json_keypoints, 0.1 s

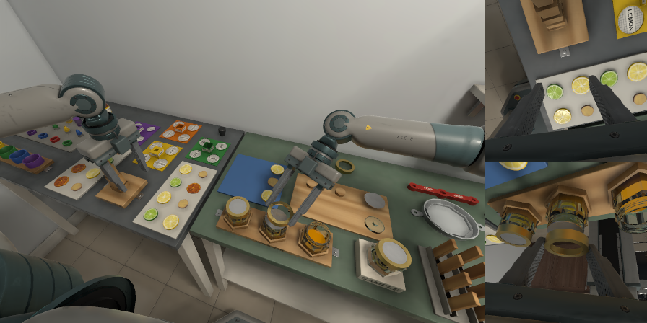R 426 28 115, -61 33 -72, -48 -88 0, 68. L 380 467 130, 0 0 -100, 99 -11 0, 74. Base. Head 20 45. Camera 131 30 582, 66 24 -71, 34 -94 0
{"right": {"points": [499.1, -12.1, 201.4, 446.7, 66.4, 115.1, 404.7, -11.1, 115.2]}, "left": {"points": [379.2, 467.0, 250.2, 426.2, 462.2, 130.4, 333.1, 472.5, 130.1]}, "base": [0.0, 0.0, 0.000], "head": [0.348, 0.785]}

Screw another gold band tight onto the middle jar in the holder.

{"right": {"points": [500.2, -0.6, 190.2, 437.9, 67.7, 103.8, 407.9, -6.5, 103.9]}, "left": {"points": [379.2, 466.9, 250.3, 426.2, 462.0, 130.4, 333.0, 472.3, 130.2]}}
